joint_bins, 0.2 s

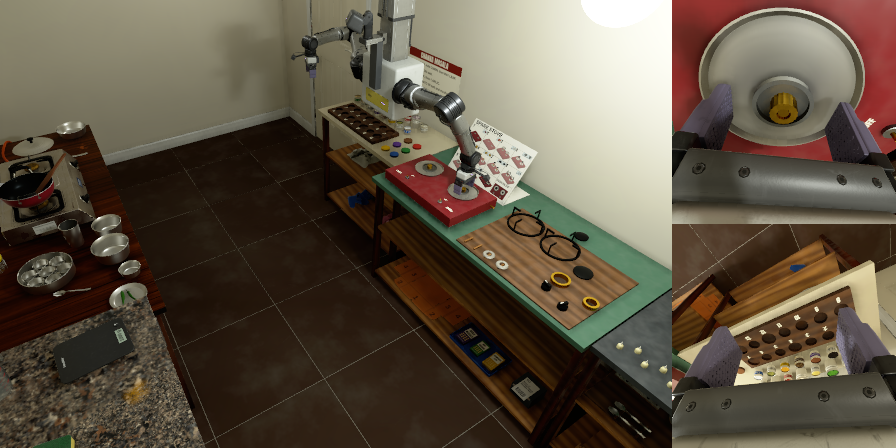R joints 69 124 -63 132 105 -89 28, 199 -530 1138, 0 0 -100, -29 -96 0, 94. L joints -41 117 -79 120 -80 -33 -84, -30 594 881, 1 0 -100, 98 20 1, 92. Torso joints 372. Base. Camera 1450 1876 2165, -39 -67 -63, -86 51 -1

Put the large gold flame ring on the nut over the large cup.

128 128 128 128 128 128 128 255 129 136 122 129 114 124 144 249 128 128 128 128
